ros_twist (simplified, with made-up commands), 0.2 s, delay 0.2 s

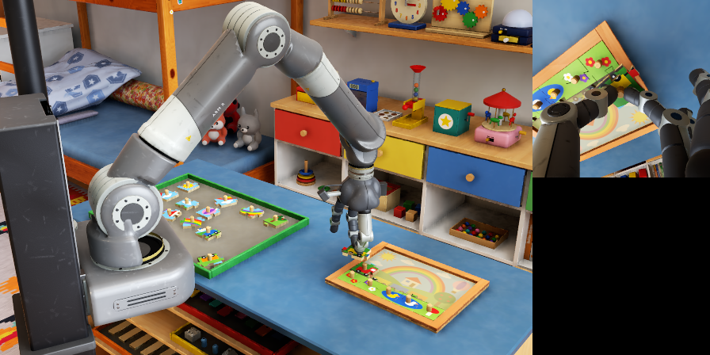R 619 97 87, 0 0 -100, 22 98 0, 6, tips 0 -17 175, 30 95 176, 0 12 178, -30 95 176. Base. Camera -130 -1078 845, 37 84 -39, 91 -40 -2

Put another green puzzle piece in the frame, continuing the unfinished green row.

twist: {linear: {x: 0.056, y: -0.089, z: -0.050}, angular: {x: 0.02, y: 0.02, z: -0.22}}
gripper: {position: 0.000}
thumb: {thumb_x: 0.000, thumb_y: 0.000, thumb_z: 0.000}
index: {index_x: 0.000, index_y: 0.000, index_z: 0.000}
middle: {middle_x: 0.000, middle_y: 0.000, middle_z: 0.000}
ring: {ring_x: 0.000, ring_y: 0.000, ring_z: 0.000}
cmd_vel: {linear: {x: 0.000, y: 0.000}, angular: {z: 0.00}}
